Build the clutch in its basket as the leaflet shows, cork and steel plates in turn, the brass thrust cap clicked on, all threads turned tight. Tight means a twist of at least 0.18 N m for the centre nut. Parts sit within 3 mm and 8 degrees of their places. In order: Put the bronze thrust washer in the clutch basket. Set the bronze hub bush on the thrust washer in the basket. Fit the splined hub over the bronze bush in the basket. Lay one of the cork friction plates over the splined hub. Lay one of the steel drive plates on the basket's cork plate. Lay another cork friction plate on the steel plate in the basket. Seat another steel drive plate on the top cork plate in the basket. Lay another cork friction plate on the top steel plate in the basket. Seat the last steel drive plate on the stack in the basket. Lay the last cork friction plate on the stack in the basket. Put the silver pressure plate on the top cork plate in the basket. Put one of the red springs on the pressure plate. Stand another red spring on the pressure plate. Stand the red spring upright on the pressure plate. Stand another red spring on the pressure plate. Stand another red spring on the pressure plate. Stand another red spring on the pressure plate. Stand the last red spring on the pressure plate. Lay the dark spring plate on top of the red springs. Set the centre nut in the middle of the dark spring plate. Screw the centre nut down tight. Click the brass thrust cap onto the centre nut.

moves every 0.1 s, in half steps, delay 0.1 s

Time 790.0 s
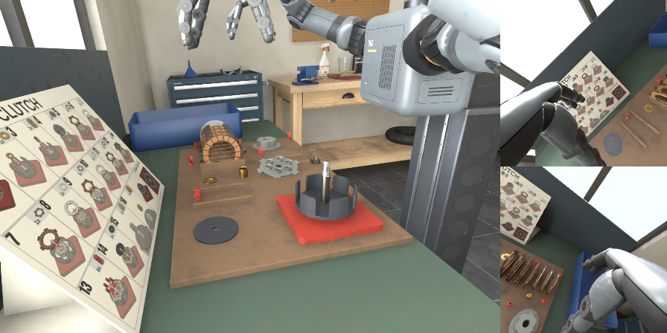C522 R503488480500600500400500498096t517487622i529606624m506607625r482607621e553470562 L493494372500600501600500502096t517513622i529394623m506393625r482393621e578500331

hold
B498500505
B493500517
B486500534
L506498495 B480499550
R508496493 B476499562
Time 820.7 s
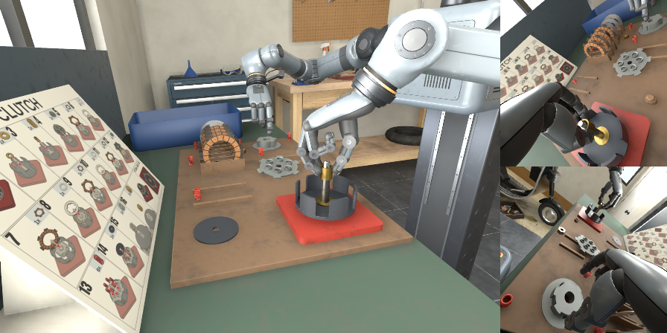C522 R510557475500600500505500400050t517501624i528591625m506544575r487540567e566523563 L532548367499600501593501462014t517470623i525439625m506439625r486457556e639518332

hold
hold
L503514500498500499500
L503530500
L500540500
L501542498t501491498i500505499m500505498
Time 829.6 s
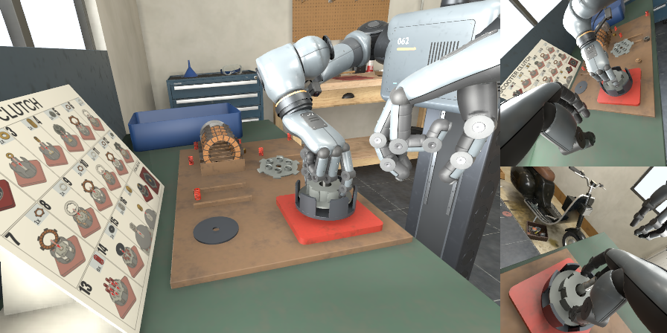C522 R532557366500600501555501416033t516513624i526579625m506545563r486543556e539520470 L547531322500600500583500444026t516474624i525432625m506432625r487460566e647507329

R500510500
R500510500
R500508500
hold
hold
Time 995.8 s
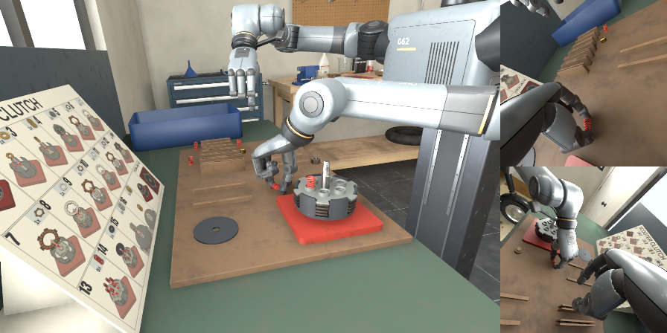C522 R499530430500600501483501401012t517527624i525567625m506544575r487540567e536491536 L511570393499600500580500440007t515471623i525439625m506455563r486458556e611523342

L500500500
hold
hold
hold
Lt502494499i499505499
Lt500499500i500501500
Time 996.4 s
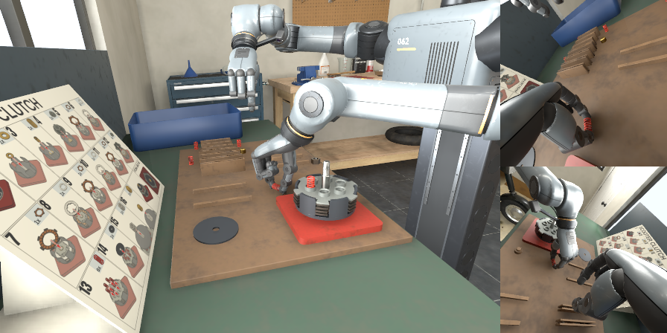C522 R499530430500600501483501401012t517527624i525567625m506544575r487540567e536491536 L511570393500600500580500440007t516471623i525439625m506455563r486458556e612523342

Lt500501500i500499500
Lt500501500i500498500
Lt500502500i500498500
Lt500503500i500497500
Lt501508500i501491500m500501503r500501503
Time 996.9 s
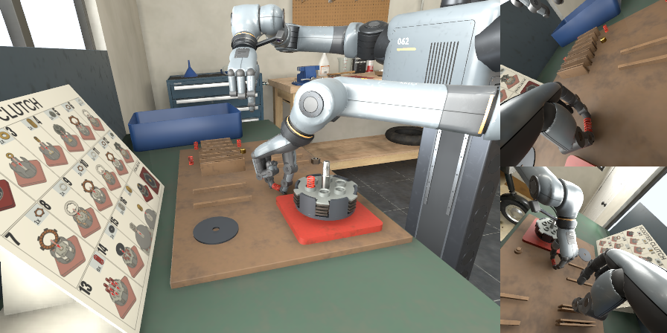C522 R499530430500600501483501401012t517527624i525567625m506544575r487540567e536491536 L511570393500600500580500440011t515473624i525437625m506455563r486458556e612523342

Lt501508500i501490500m500502507r500502506
Lt502508500i501490500m500501508r500502508
Lt501502500i501493500m500501507
L500494500t500498500m500499505r500500504
L502480501i500498500
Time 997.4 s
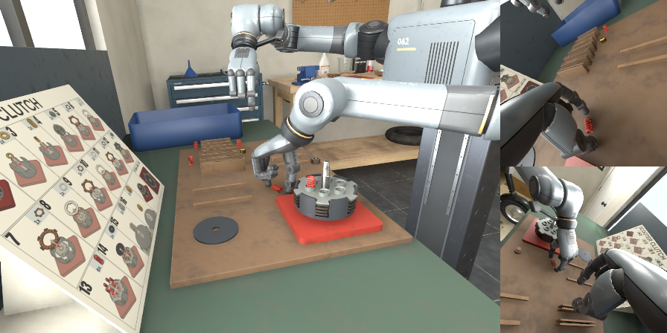C522 R499530430500600501483501401012t517527624i525567625m506544575r487540567e536491536 L511570393500600500580500440024t517482624i526425625m506457572r487460565e612523342

L500464500t500498500i500502500m500499502r500500502
L500454500i500504500
L500452500
L500462500
L500474500i500501500
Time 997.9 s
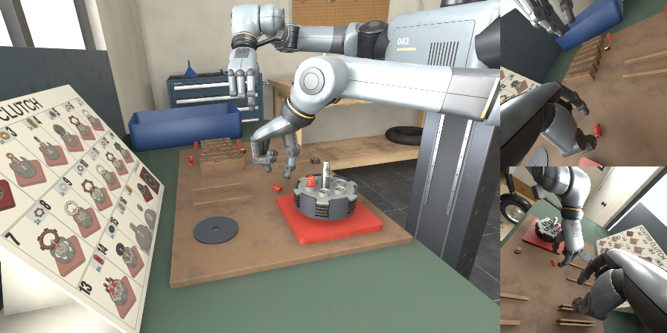C522 R499530430500600501483501401012t517527624i525567625m506544575r487540567e536491536 L511560394500600500580500440021t517479624i526427625m506456574r487460567e611520341

L500488500
hold
hold
L500502500502504501500t500497500i500503500
L500506500502508501500t500492499i499507499r500500499
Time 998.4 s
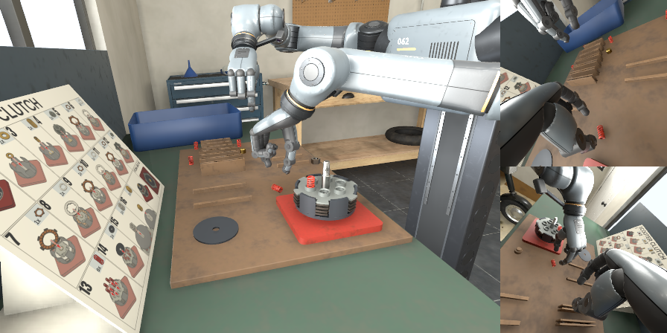C522 R499530430500600501483501401012t517527624i525567625m506544575r487540567e536491536 L511557394500600500580500440021t517479624i526428625m506456574r487460567e611518340

L500508500500510500500t500498500i500501500r500500499
L500506500500508500500t501493499i500506499
Lt500502501i500499501r500500501
L500502500t500502500r500500501
hold
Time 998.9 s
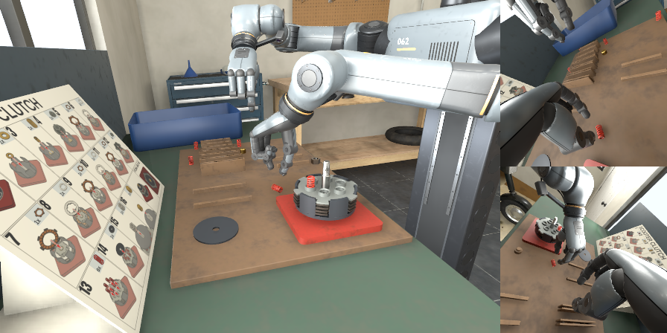C522 R499530430500600501483501401012t517527624i525567625m506544575r487540567e536491536 L511559394499600500576501435013t517474624i525433625m506456574r487460566e610519341

hold
L500510500
L500522500
L500528500500500497500
L500526500
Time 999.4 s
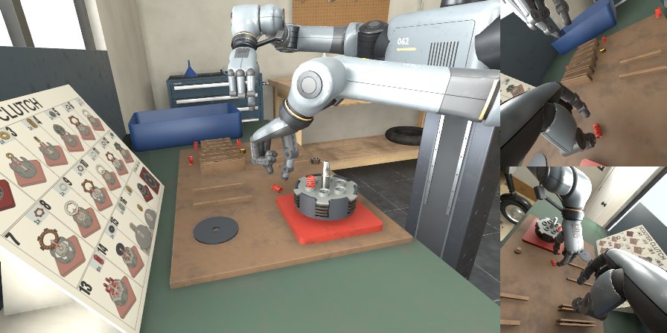C522 R499530430500600501483501401012t517527624i525567625m506544575r487540567e536491536 L511562394499600500576501435016t517476623i525432625m506456574r487460567e610520341

L500524500
L502522501
L502514501
hold
hold
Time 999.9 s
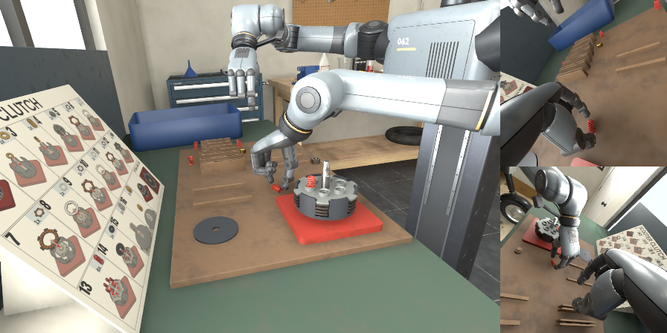C522 R499530429500600501483501401012t517527624i525567625m506544575r487540567e536491536 L511567394500600500576500435016t517476623i525432625m506456574r487460567e611522342

hold
L501502498
L501506498
L498510499
L498510499
L500510500499500502500
L500510500
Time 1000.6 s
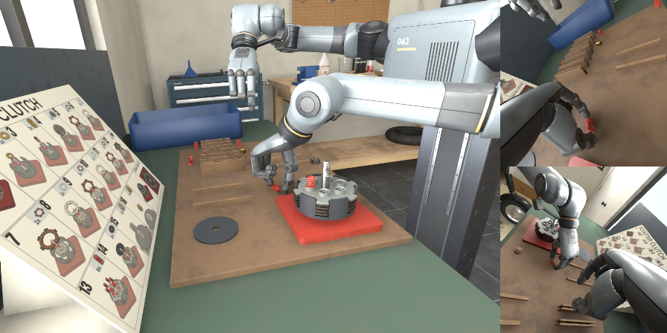C522 R499530430500600501483501401012t517527624i525567625m506544575r487540567e536491536 L511569393500600500576500435016t517476623i525432625m506456574r487460567e611523342

L501508498
L501500498i500499500
hold
L500500500i500499500
hold
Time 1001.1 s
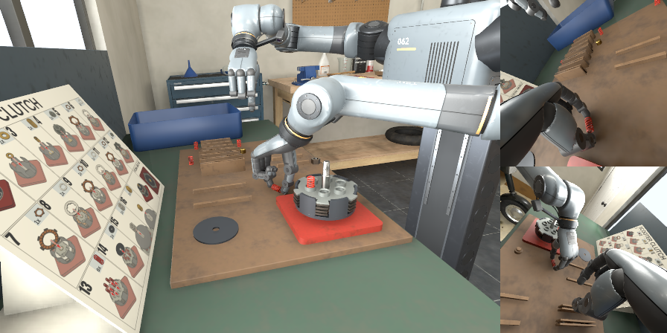C522 R499530430500600501483501401012t517527624i525567625m506544575r487540567e536491536 L511570393500600500576500435016t517476623i525432625m506456574r487460567e611523342

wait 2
Lt500496500i500505500
hold
Lt500496500i500506500
Lt500497500i500506500
Lt500501500i500502499
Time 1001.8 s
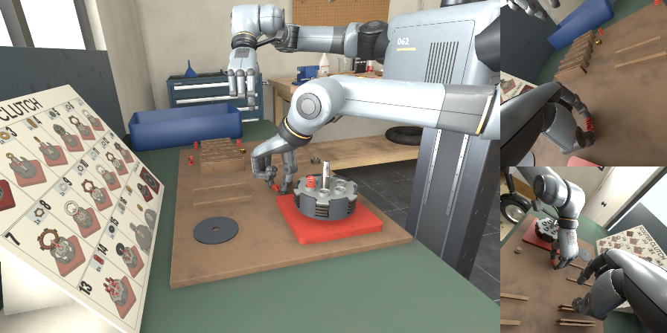C522 R499530430500600501483501401012t517527624i525567625m506544575r487540567e536491536 L511570393500600500576500435011t517473623i525435625m506456574r487460567e611523342

Lt500497499i499505498r500500499
Lt501493498i500508497m500500497r500500497
Lt501491498
Lt501491498i499507498m500500497r500500497
Lm500500497r500500497
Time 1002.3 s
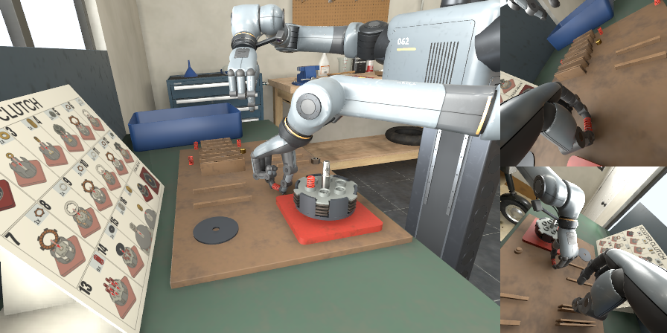C522 R499530430500600501483501401012t517527624i525567625m506544575r487540567e536491536 L511570393500600500576500435008t516471623i525438624m506456572r487460564e611523342

Lm500500497r500500497
Lm500500497r500500497
Li499507498m500500497r500500497
L502488501
L502470501m500500497r500499497
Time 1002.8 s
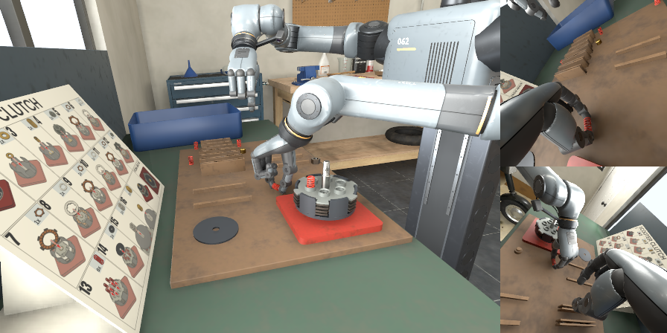C522 R499530429500600501483501401012t517527624i525567625m506544575r487540567e536491536 L511570393500600500576500435007t516471623i525438624m506456567r487460560e611523342

L500462500
L500470500t502493499m500500497
L500492500m500499498r500499499
L499516502
L499526502
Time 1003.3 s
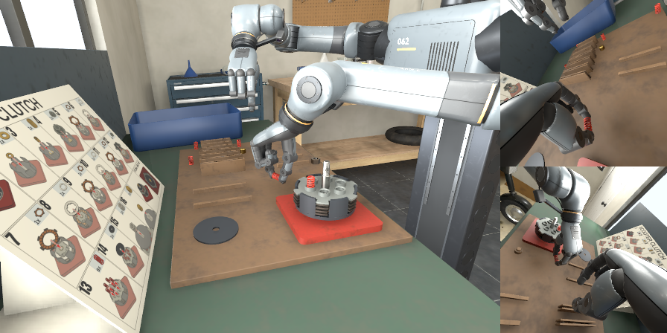C522 R499530430500600501483501401012t517527624i525567625m506544575r487540567e536491536 L511564393500600500576500435008t516471623i525438624m506455564r487458557e611521341

hold
hold
hold
L503502500
L501506498
L500508500
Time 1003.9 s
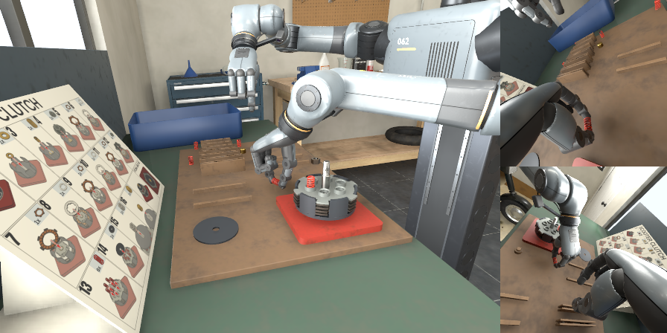C522 R499530430500600501483501401012t517527624i525567625m506544575r487540567e536491536 L511567394500600500576500435008t516471623i525438624m506455563r487458557e611522342

L500510500
L502510501
L502508501
L500508500
L500510500
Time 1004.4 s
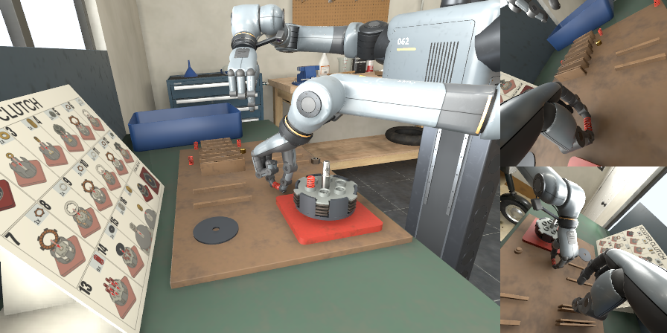C522 R499530430500600501483501401012t517527624i525567625m506544575r487540567e536491536 L511569394500600500576500435008t516471623i525438624m506455563r487458557e611523342

L500508500
L500500500
hold
hold
hold
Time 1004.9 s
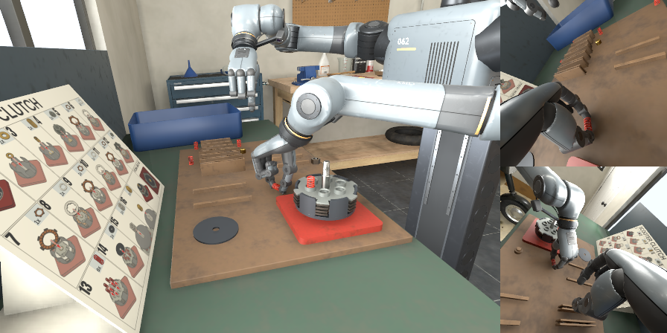C522 R499530430500600501483501401012t517527624i525567625m506544575r487540567e536491536 L511570394500600500576500435008t516471623i525438624m506455563r487458557e611524342

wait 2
Lt501495499i499504499
Lt500499500i500501500
Lt500501500i500499500
Lt500502500i500498500
Lt500502500i500498500
Lt500503500i500497500
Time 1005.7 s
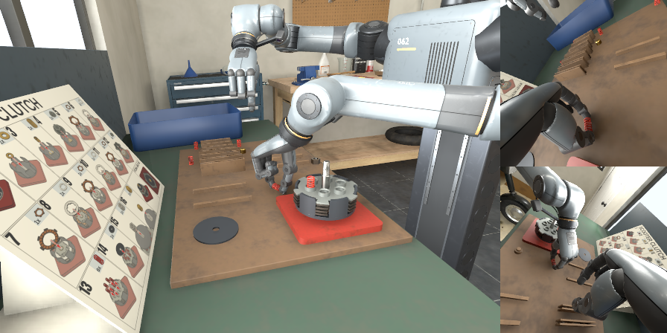C522 R499530430500600501483501401012t517527624i525567625m506544575r487540567e536491536 L511570394500600500576500435010t516472623i525437625m506455563r487458557e611524342

Lt501507500i501492500m500501503r500501503
Lt501508500i501491500m500501507r500501505
Lt501507500i501491500m500502507r500502506
Lt500503500i501494500m500501507r500501506
L500494500t500499500m500500505r500500505
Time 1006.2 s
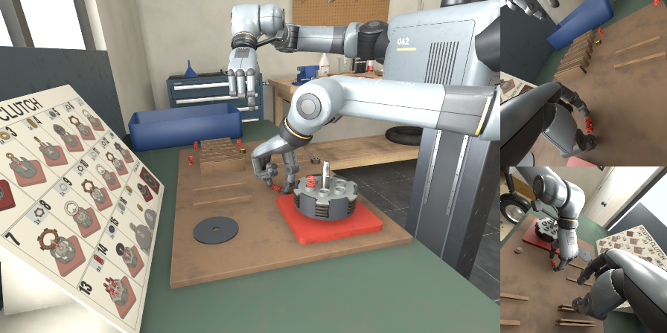C522 R499530430500600501483501401012t517527624i525567625m506544575r487540567e536491536 L511570394500600500576500435021t517480623i526428624m506456569r487459561e611524342

L500480500i501496500m500499504r500500504
L500464500t500489499i499508499m500499501r500500501
L500454500t500499500i500500501m500500501r500500501
L502454501i500503500
L500462500i500500501
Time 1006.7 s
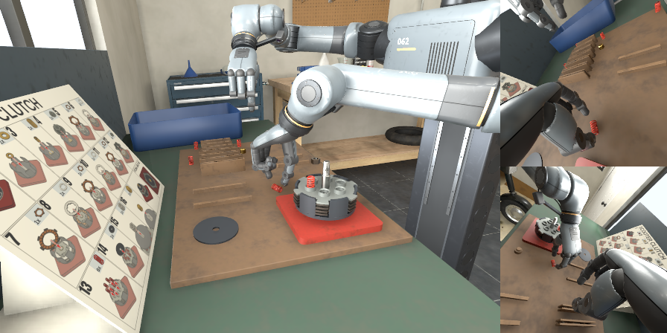C522 R499530430500600501483501401012t517527624i525567625m506544575r487540567e536491536 L511563393500600500576500435016t517475623i526429624m506456574r487460566e611521341

L500474500
L500486500
hold
hold
L500506500t500499500i500503500
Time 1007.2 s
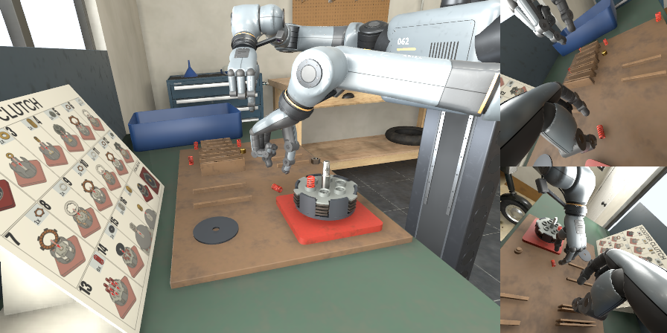C522 R499530430500600501483501401012t517527624i525567625m506544575r487540567e536491536 L511557394500600500576500435020t517479623i526428625m506456575r487460567e610519341

L500512500503502500500t500497500i500505499
Lt500489498i499512497m500500498r500500498
L500502500500500500500t500498500i500503500m500499500r500500499
Li500497501m500500501r500500501
Lm500500501r500500501
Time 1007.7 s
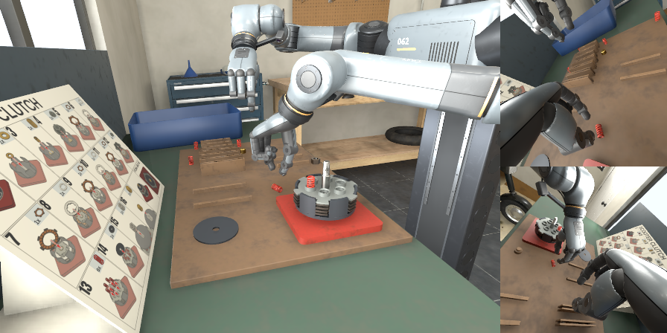C522 R499530429500600501483501401012t517527624i525567625m506544575r487540567e536491536 L511559394500600501576500435010t517473623i525436624m506456574r487460566e610520341

L499502502
L499510502
L500520500
L500526500
L500528500
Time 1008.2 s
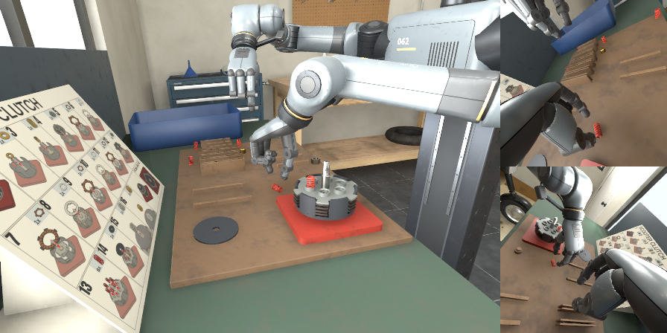C522 R499530430500600501483501401012t517527624i525567625m506544575r487540567e536491536 L511562394500600500576500435015t517476623i525432625m506456575r487460567e610521341

L500526500
L500522500
L500512500
hold
hold
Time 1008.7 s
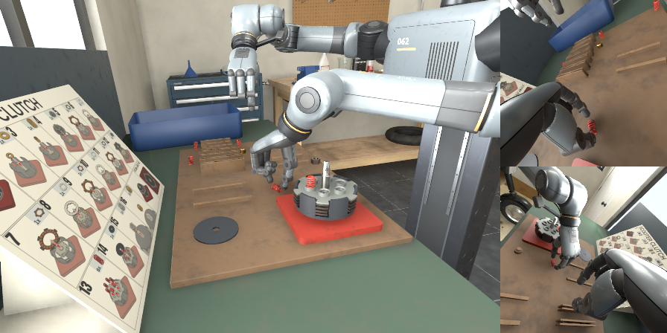C522 R499530430500600501483501401012t517527624i525567625m506544575r487540567e536491536 L511567394500600500576500435015t517476623i525432625m506456575r487460567e610523342

L500500500
L500504500
L500508500499500502500
L501512498
L503512500
L503512500
L500510500
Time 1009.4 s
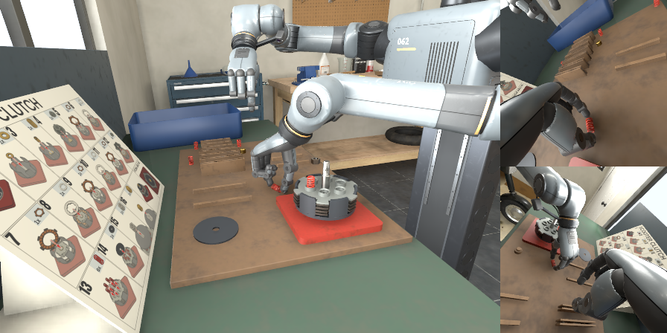C522 R499530430500600501483501401012t517527624i525567625m506544575r487540567e536491536 L511569394499600500576500435015t517476623i525432625m506456575r487460567e611524342

L500500500
hold
hold
hold
hold
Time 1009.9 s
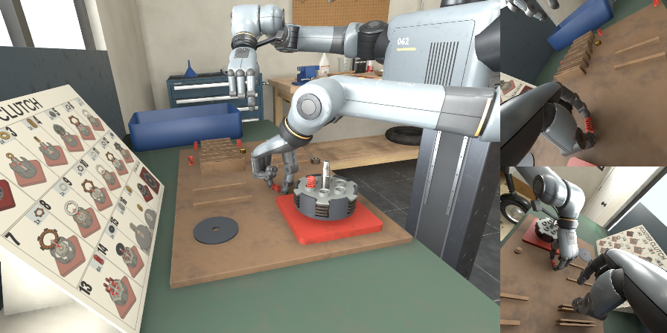C522 R499530430500600501483501401012t517527624i525567625m506544575r487540567e536491536 L511570394499600500576501435015t517476623i525432625m506456575r487460567e611524342

hold
Lt500499500i500501500
Lt500495500i500505500
hold
Lt500496500i500506500
Lt500496500i500506499
Lt500498500i500505499
Lt500494498i499507497m500500497r500500498
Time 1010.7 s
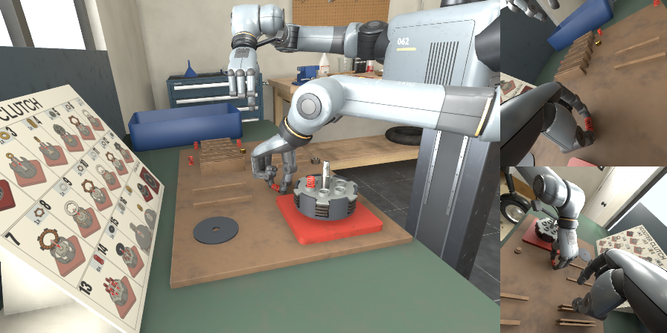C522 R499530430500600501483501401012t517527624i525567625m506544575r487540567e536491536 L511570394499600500576501435009t517472624i525436626m506456575r487460567e611524342

Lt501492498i499509497r500500497
Lm500500497r500500497
Lt502491498m500500497r500500497
Lm500500497r500500497
Lm500500497r500500497
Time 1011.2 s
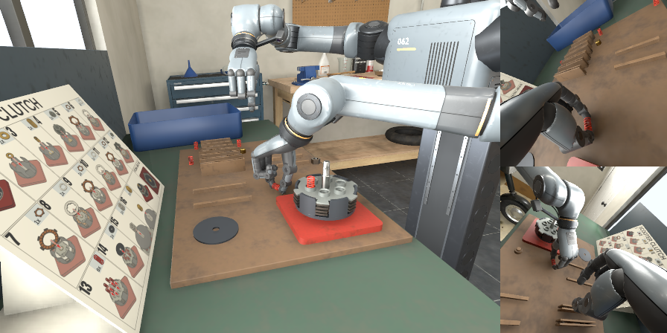C522 R499530430500600501483501401012t517527624i525567625m506544575r487540567e536491536 L511570394499600500576500435007t516471623i525438624m506456571r487460563e611524342

hold
Li499508498m500500497r500500497
L500488500
L500468500
L500462500m500500497r500499498
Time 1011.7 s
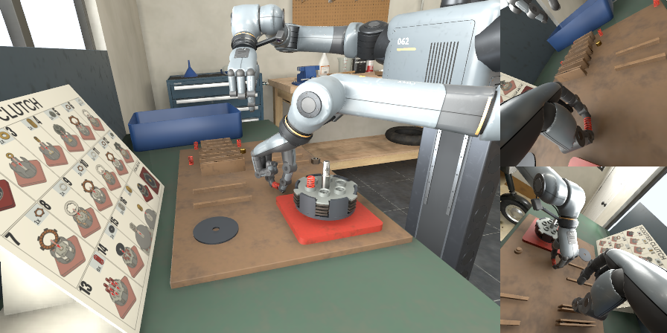C522 R499530429500600501483501401012t517527624i525567625m506544575r487540567e536491536 L511568394499600500576501435007t516470623i525438625m506456567r487460559e611524342

L502472501
L500492503
L499518502m500499499r500498499
L500526500
hold
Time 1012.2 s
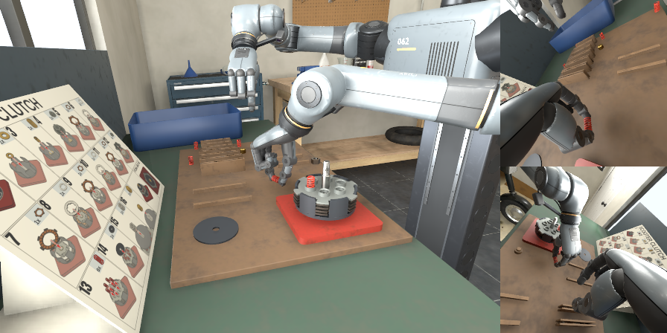C522 R499530430500600501483501401012t517527624i525567625m506544575r487540567e536491536 L511566394499600500576500435007t516470623i525438625m506455564r486458556e611523342

hold
hold
L500502500
L500506500
L500508500
L501510498
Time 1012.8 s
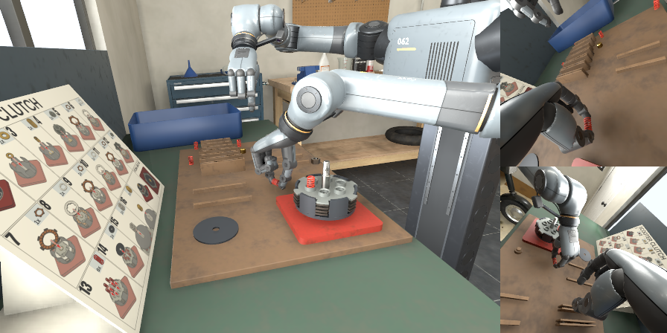C522 R499530430500600501483501401012t517527624i525567625m506544575r487540567e536491536 L511567394499600500576501435007t516470623i525438625m506455564r486457556e611524342

L501510498500498500500
L500508500
L500508500
L500510500
hold
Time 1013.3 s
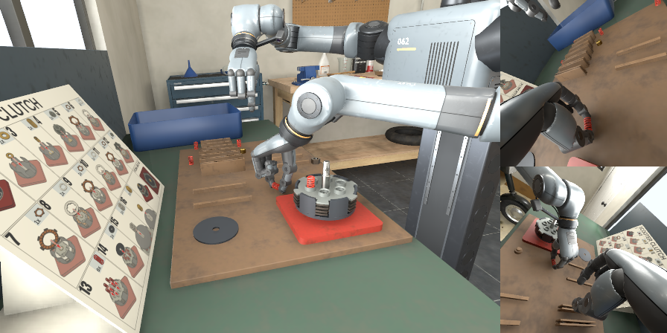C522 R499530430500600501483501401012t517527624i525567625m506544575r487540567e536491536 L511570394499600500576500436007t516470623i525438625m506455564r486457556e611525342

L500500500
hold
L500500500
hold
hold
hold
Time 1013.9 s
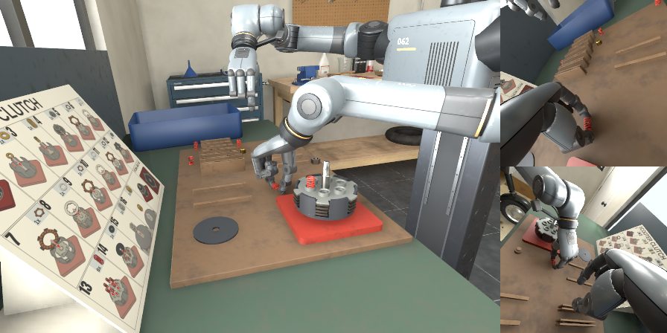C522 R499530430500600501483501401012t517527624i525567625m506544575r487540567e536491536 L511570394499600500576501436007t516470623i525438625m506455564r486457556e611525342

Lt501495499i499504499
Lt500499500i500501500
Lt500501500i500499500
Lt500501500i500498500
Lt500502500i500497500
Lt500503500i500497500
Lt501508500i501491500m500501504r500501503
Lt501509500i501490500m500501507r500501505
Lt501508500i501491500m500502507r500501505
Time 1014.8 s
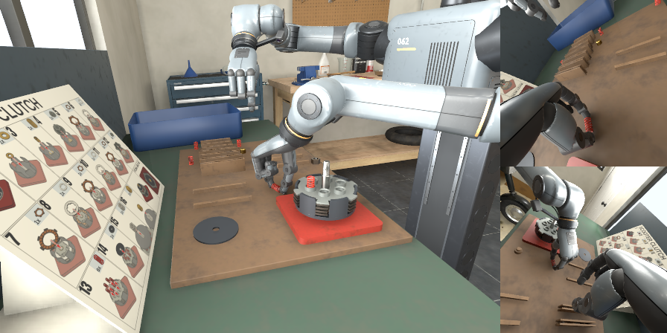C522 R499530430500600501483501401012t517527624i525567625m506544575r487540567e536491536 L511570394499600500576501436014t516475623i525434625m506455564r486457557e611525342

Lt500502500i500494500m500500506r500501505
L500492500t500498500i500497500m500500505r500501505
L502478501i500499500r500501504
L500464500i500503500r500501503
L501454498500502500500i500504500
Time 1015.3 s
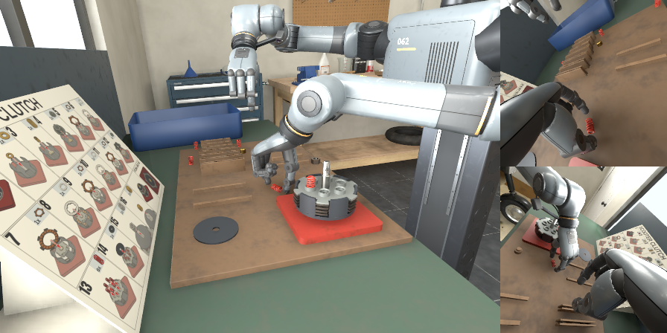C522 R499530429500600501483501401012t517527624i525567625m506544575r487540567e536491536 L511568394499600500576501436023t517480624i526424625m506457574r487459565e611524342

L500454500
L502462501
L502474501
hold
hold
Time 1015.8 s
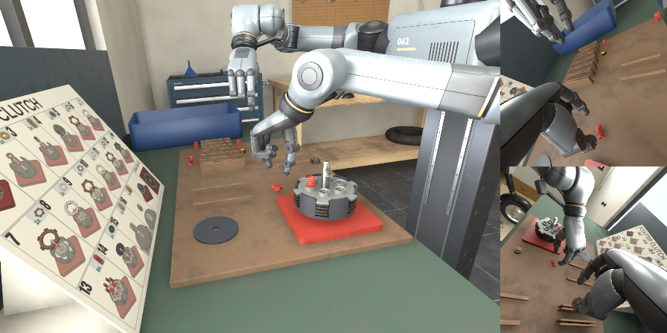C522 R499530430500600501483501401012t517527624i525567625m506544575r487540567e536491536 L511558394499600500576501435020t517479623i526428625m506457575r487460566e610520341

hold
L497506500i500501500
L496510499t500492499i499508499m500500499r500500499
L497510500t500499500i500502500m500500501r500500501
Lt500493499i499506499m500499500r500500499
